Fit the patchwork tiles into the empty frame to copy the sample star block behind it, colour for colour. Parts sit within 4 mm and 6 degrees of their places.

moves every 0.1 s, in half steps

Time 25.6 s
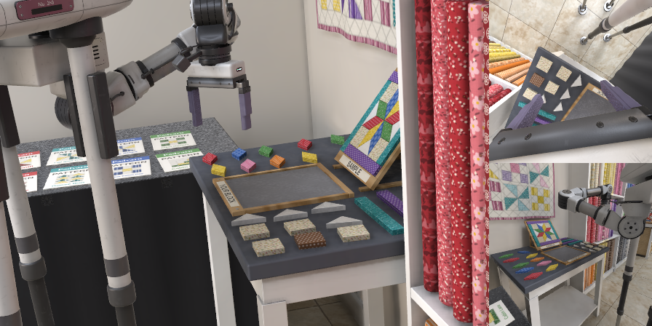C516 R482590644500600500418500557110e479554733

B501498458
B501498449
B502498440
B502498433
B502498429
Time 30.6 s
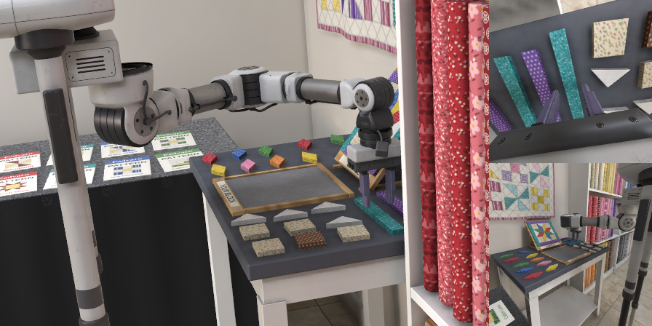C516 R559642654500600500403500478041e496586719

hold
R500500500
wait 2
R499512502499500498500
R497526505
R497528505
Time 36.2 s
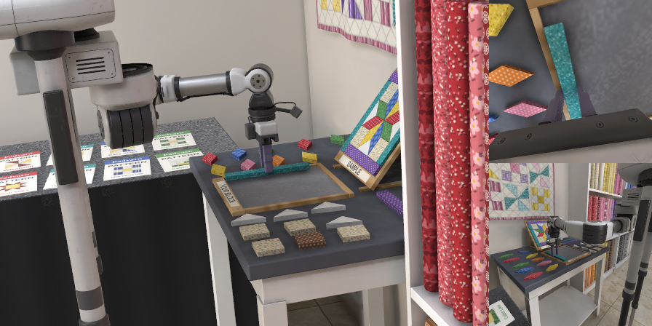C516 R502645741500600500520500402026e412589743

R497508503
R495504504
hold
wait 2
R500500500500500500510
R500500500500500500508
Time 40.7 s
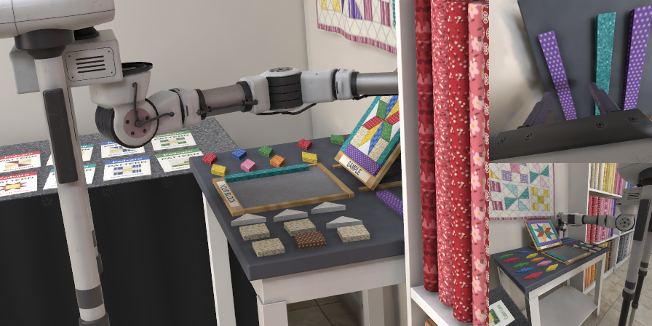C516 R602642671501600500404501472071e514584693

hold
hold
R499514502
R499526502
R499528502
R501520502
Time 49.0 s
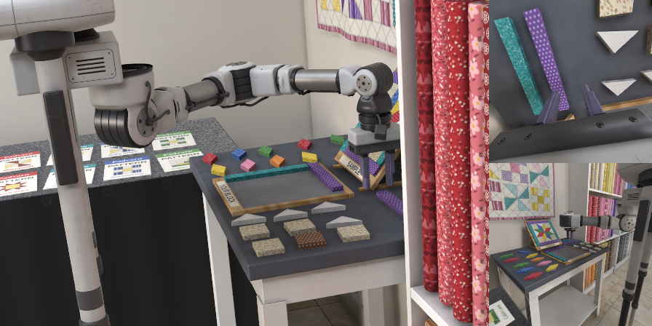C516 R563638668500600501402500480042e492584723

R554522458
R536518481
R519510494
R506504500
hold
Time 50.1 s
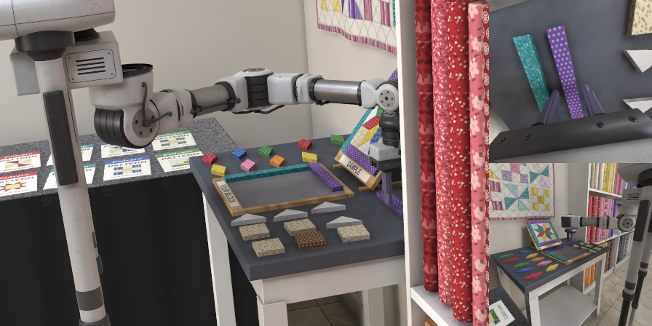C516 R571645662500600501402500479042e499587716

R501520502499500498500
R500510500
hold
R500500500
R500500500500500500482
R500500500
hold
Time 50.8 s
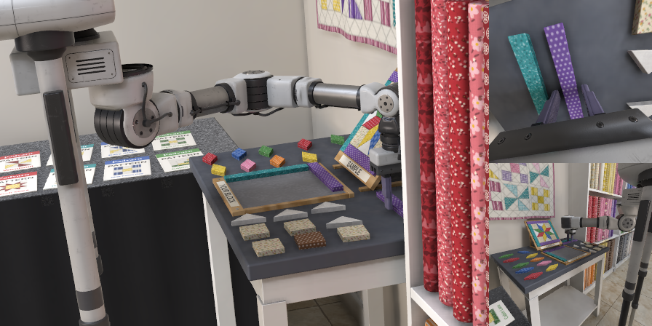C516 R571647662501600500402501479042e499588716

hold
hold
hold
hold
hold
R499476498500500500496
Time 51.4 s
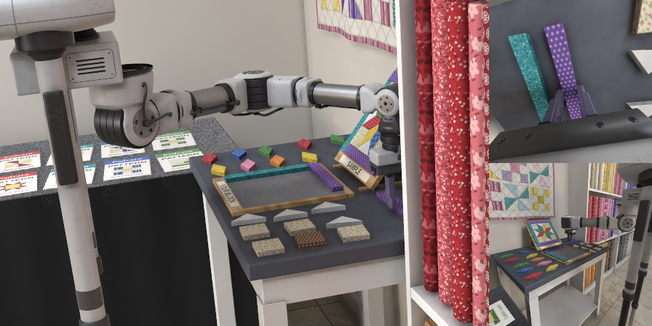C516 R571647662501600500402501479027e499588716

R494454495e502482499
R472442490e491480511
R447448489
R416460511
R392474537499500502500
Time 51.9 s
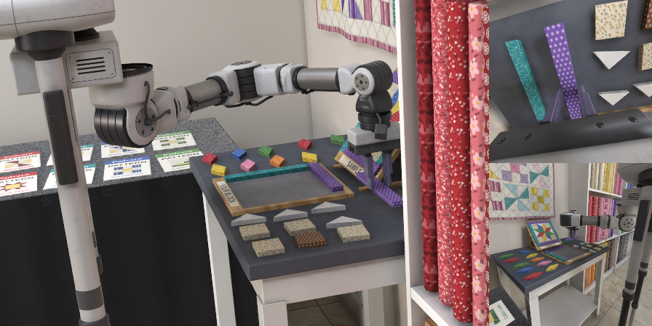C516 R558634663502600500402502479026e493583722

R385486556
R386496564
R387500570
R388502572e381514555
R390502573
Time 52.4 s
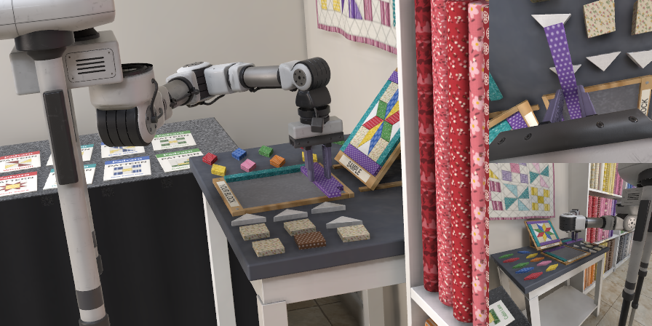C516 R527633680501600500402501479026e464584739

R390502573
R390500573
R390504573
R392512570501502502500
R395520567
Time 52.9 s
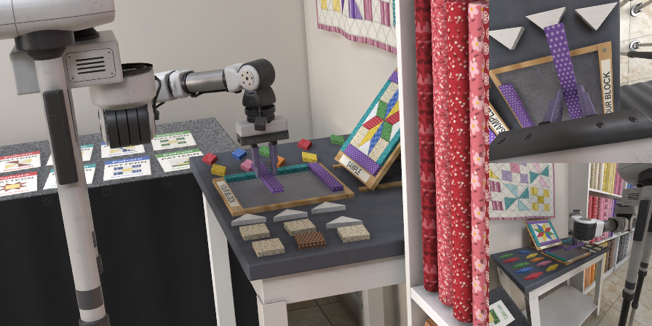C516 R498635699501600500402501480026e425588745

R410524554
R431524540e402526473
R459520523
R481512512
hold
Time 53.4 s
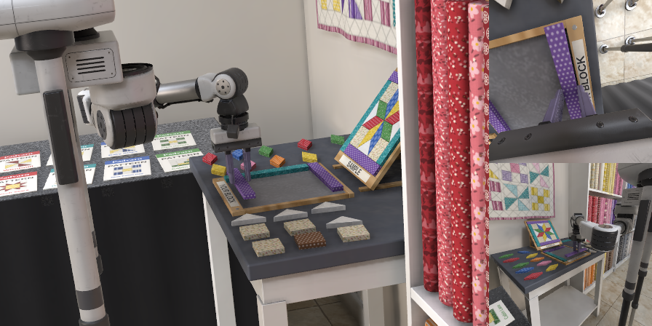C516 R485639707500600500402500480026e402593739

R499502502
hold
R500500500
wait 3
R500508500
R499516502
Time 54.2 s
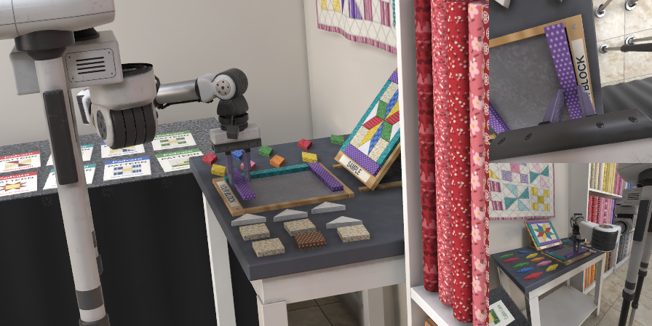C516 R485640707500600500402500480026e402593739

R499520502
R500520500
R499516498
R500512500
R498508499
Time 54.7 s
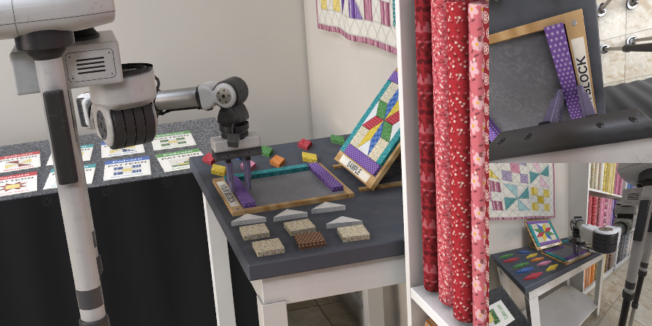C516 R485645707500600500402500480026e401595739

R497504497
hold
R499500498
R499500498500500500500
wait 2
R499500498500500500510
R499500498500500500508
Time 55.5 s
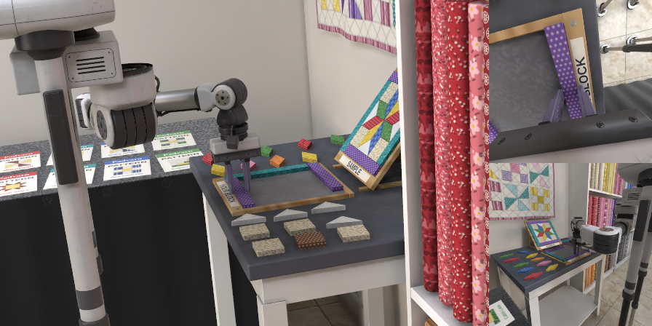C516 R485645707501600500402501479026e401595738

hold
hold
hold
hold
hold
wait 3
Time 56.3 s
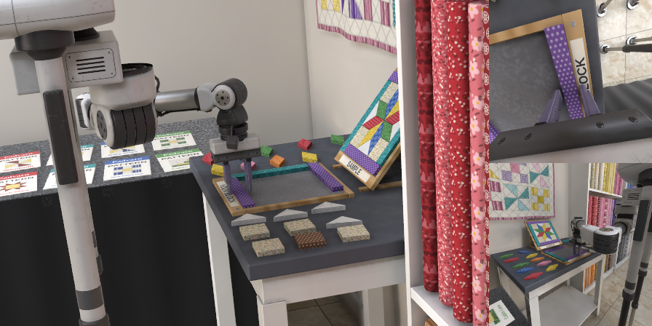C516 R485645706501600500402501479034e401595738

R502484499
R508466498500500500507
R528458489
R552462480
R582472467
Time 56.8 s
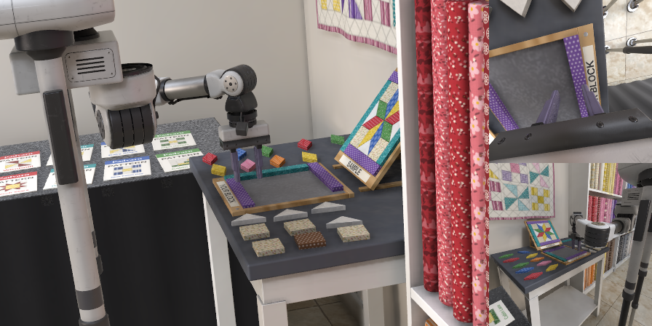C516 R493637703501600500402501479041e409591742

R604482458500502500500
R613492453
R615498453500502500500e642496501
R616500454500502500500
R618500454
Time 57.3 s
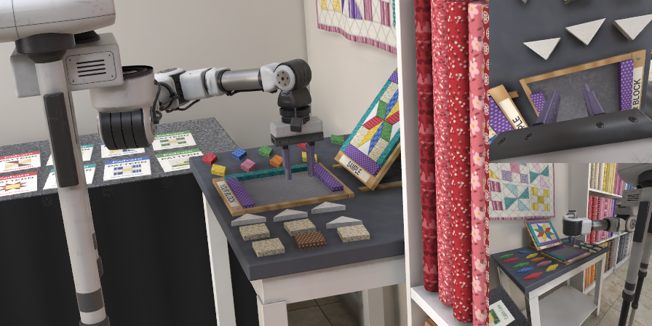C516 R523635691499600500402500481041e447587744

R618500454499502498500
R615502453499504498500
R616502454
R618500454501502498500
R618502454501502498500
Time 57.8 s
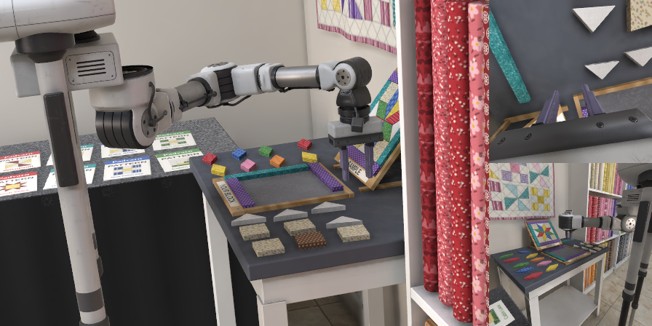C516 R554635678500600500401500483041e479584732

R616506454
R614514457499502498500
R611520458
R594524465501502498500
R572526474501502498500
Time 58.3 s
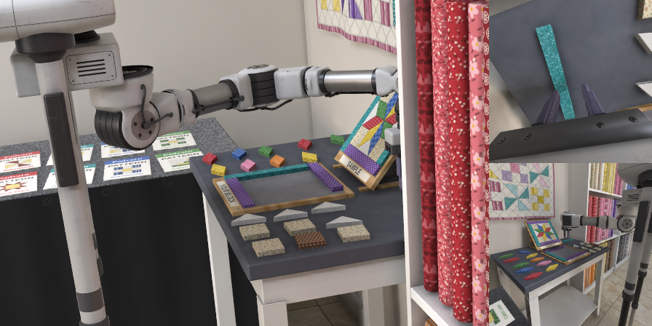C516 R582639667500600500401500485041e502585712

R544522487
R522514497
R507506502
hold
R501502502500502500500
hold
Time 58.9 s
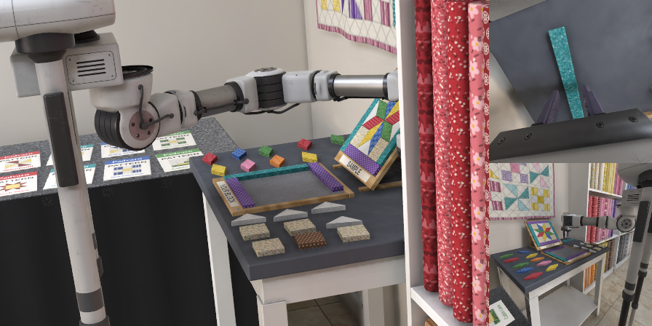C516 R586642666501600500401501485041e506586707

R500500500500500500500
hold
hold
hold
R498512501
R498524501
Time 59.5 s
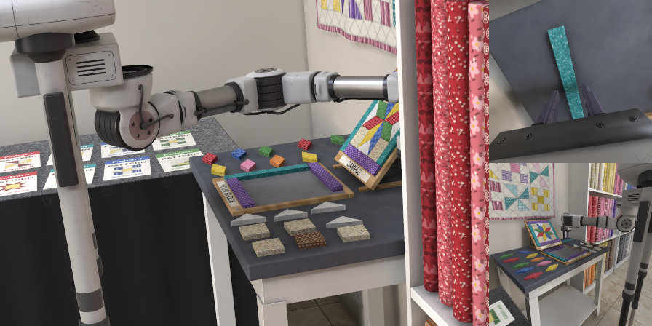C516 R586643665501600500401501485041e506586707

R500528500
R500520500
R500510500
R500504500
hold
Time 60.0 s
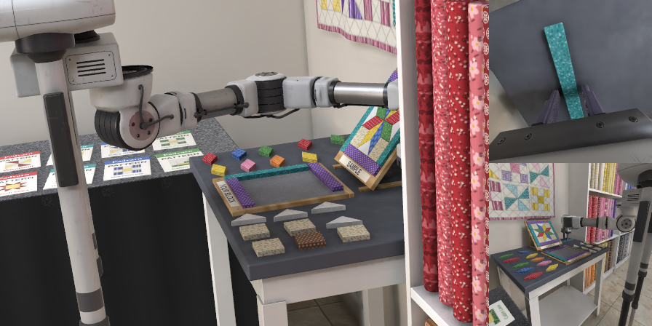C516 R586647665501600500401501485041e506588707

R500500500500500500482
hold
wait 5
R500500500500500500496
hold
hold
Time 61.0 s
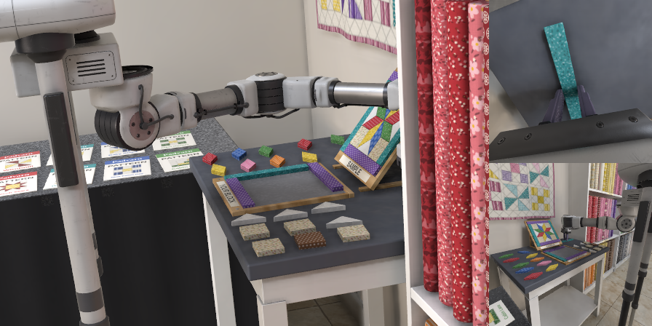C516 R586647666501600500401501485026e506588707

R499478498
R494456495500498500500
R474444485500490500500
R449448478500478500500
R420460478500460500500
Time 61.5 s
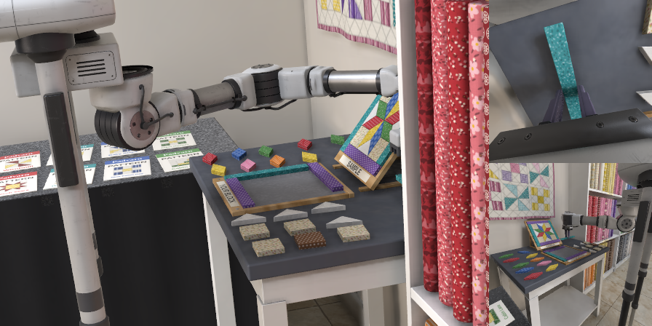C516 R581637663501600500403501478026e504583710

R397474485499444502500
R386488503499434502500
R386496522499428502500
R388500538499428502500e418506569
R392502550501428502500e410508567
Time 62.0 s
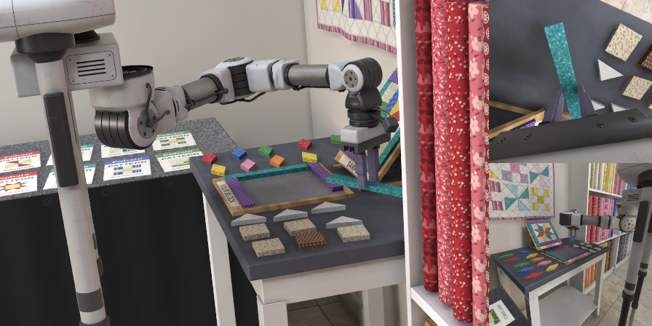C516 R552633665501600500432501427026e487582727

R397502559501428502500
R401504566500428500500
R407510572500428500500
R415518572499428502500
R432524565499436502500
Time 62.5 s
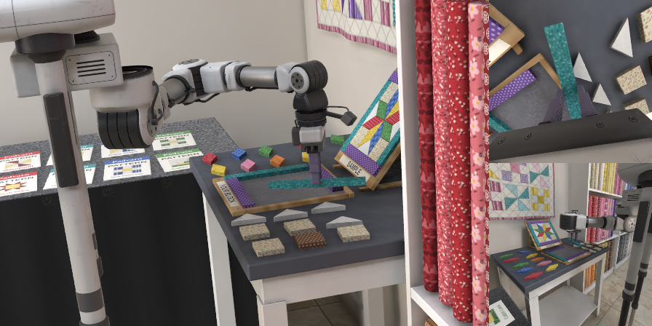C516 R527635682501600500491500400026e459583741

R451524552500446500500
R473518533502464499500
R488510516500482500500
R495504506501494502500
R499502502
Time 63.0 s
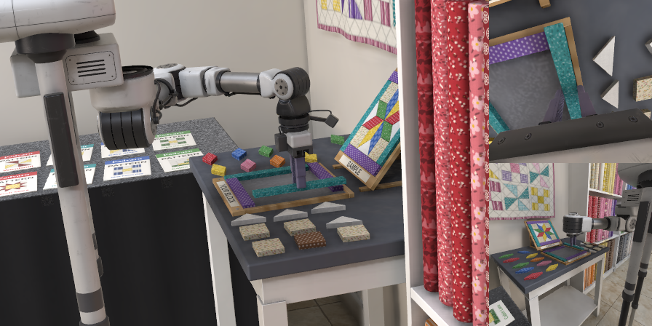C516 R519639690500600500520500402026e447584744

R500500500500500500500
hold
hold
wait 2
R500508500e501514502
R502518499e501516502
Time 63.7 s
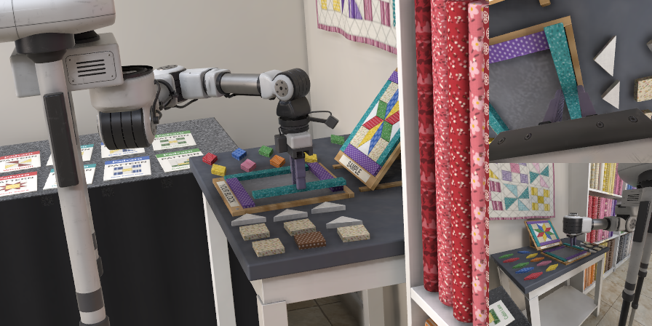C516 R519641690500600500520500402026e447585744

R502522499
R500520500
R500516500
R500512500
R502508499
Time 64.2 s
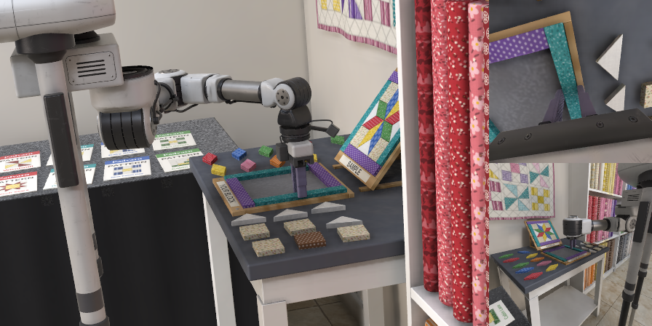C516 R519645690500600501520500402026e447588744

R504504499
hold
hold
hold
R502500499500500500510
R502500499500500500508
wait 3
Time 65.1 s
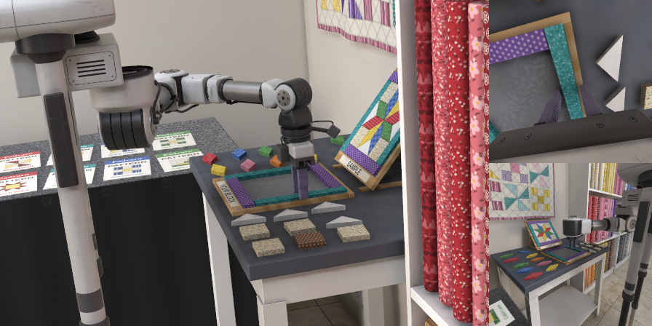C516 R520645690500600501520501402035e448588744

hold
R500500500
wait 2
R499486498
R500472492500500500534
R497466470
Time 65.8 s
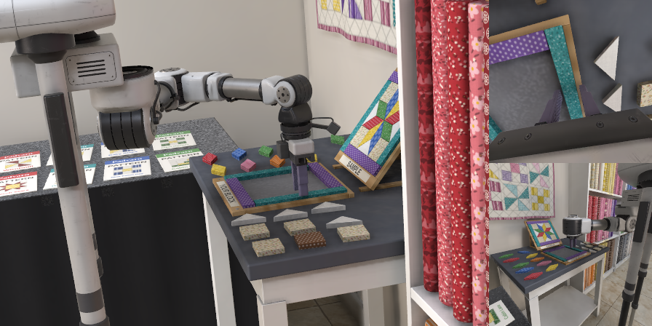C516 R520642689500600501520500402034e448586744

R495470441
R494478410500498500500
R490488386
R489500376e600502465
R489512380500498500500
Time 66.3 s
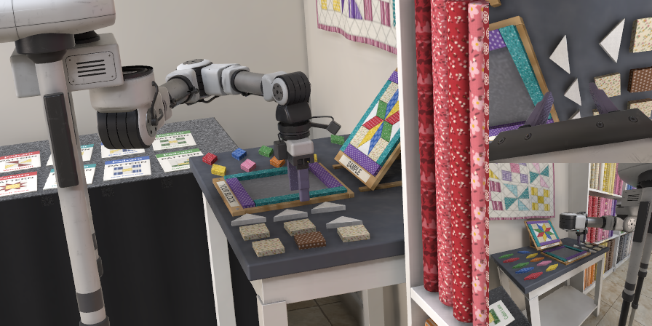C516 R518638664500600501521501402068e467583738

R490518398
R493516423
R496512453
R497508478
hold
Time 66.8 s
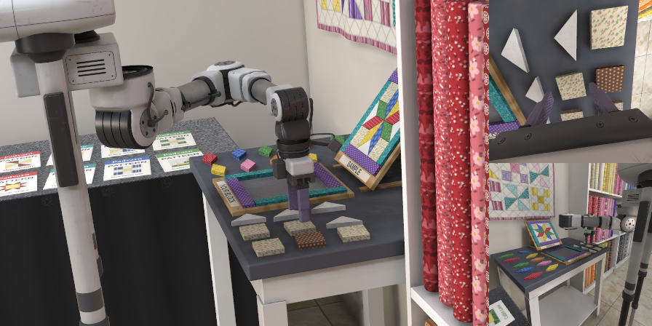C516 R516641647500600501522501402068e483584730

hold
hold
hold
hold
R502514499498498501500
R502526499
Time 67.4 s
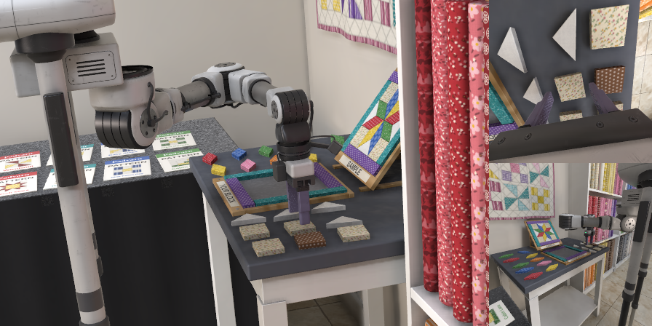C516 R517643646500600500523500403068e483585730

R500528500
R500520500
R500510500
R500504500
hold
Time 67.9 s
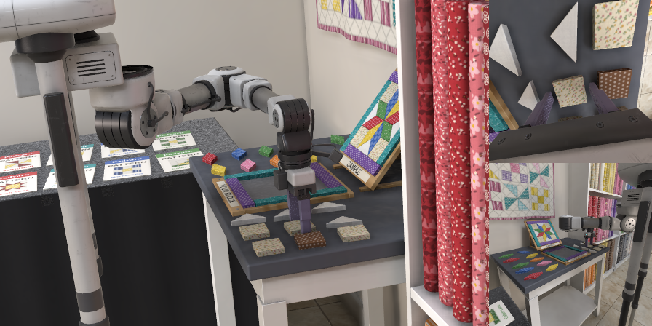C516 R517647646500600500523500403068e483587730

R500500500500500500482
hold
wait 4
R500500500500500500496
hold
hold
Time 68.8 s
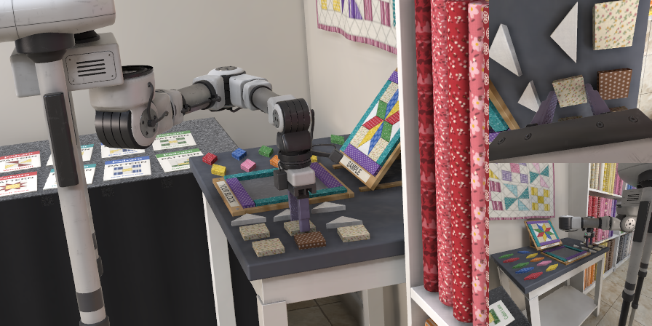C516 R517647646500600500523500403054e483587730

R501480502
R500462508
R505454530
R514458559
R523468591500502500500
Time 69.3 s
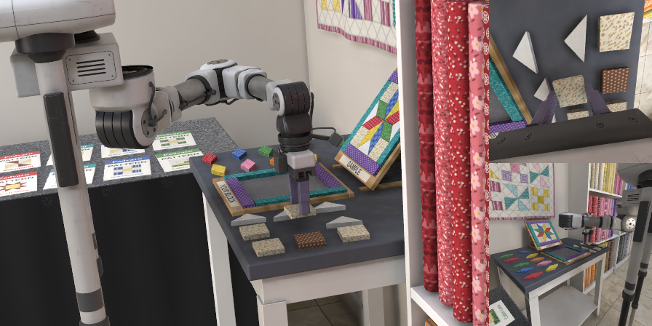C516 R518638653500600500523500403054e477582733

R528480613e416502540
R531490624e415508536
R532500626e425508527
R531508624502502499500e437508519
R530516618
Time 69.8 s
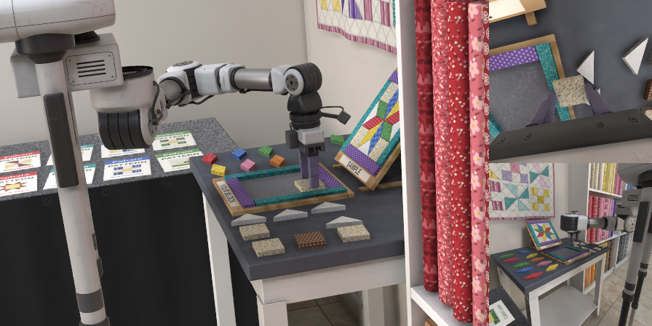C516 R526636685500600500521500402054e456584742

R526520601
R519520578
R512516547
R506508521
R502504506
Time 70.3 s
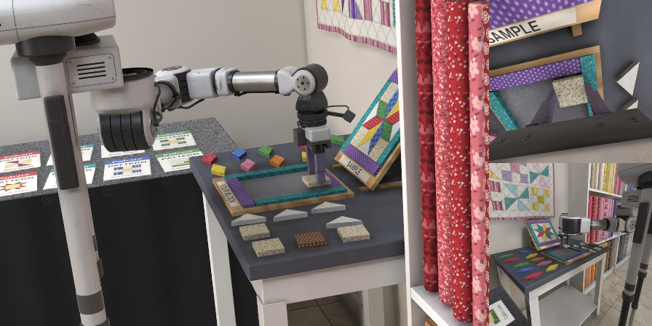C516 R530641703500600500521500402054e450586743

hold
hold
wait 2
R500506500
R500512500500502500500
R500514500
